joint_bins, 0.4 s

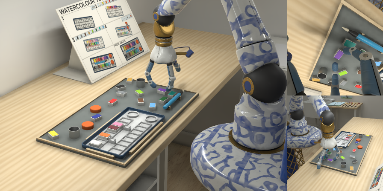R joints 37 32 8 101 -7 47 -112, 460 -247 38, -1 -1 -100, 8 100 -1, 101, tips 0 -112 126, 28 16 146, -27 16 147. Torso joints 528. Base. Camera -178 1164 716, 41 -81 -42, -89 -45 0

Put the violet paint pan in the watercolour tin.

126 132 128 123 128 129 130 181 128 128 128 128 128 128 128 128 128 128 128 128 128
